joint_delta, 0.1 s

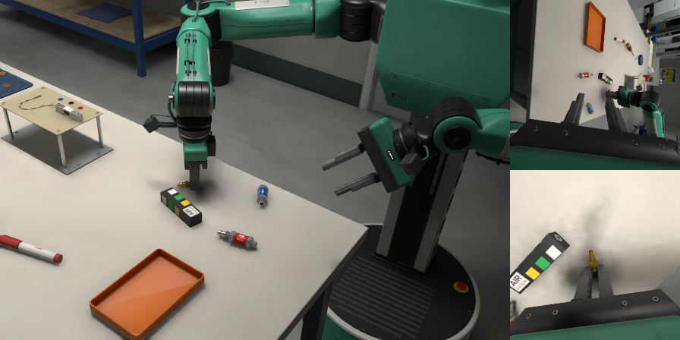R joints 78 60 -83 97 83 -87 -93, 595 -379 863, 0 -1 -100, -76 -65 1, 11. L joints 92 33 -87 101 -88 42 -112, 637 -40 1044, 29 -73 -62, -13 -67 73, 38. Torso joints 581. Camera 1352 205 1564, -71 -41 -57, -52 85 5

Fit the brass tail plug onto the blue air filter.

R500500500500500500500489 L500500500500499500500500
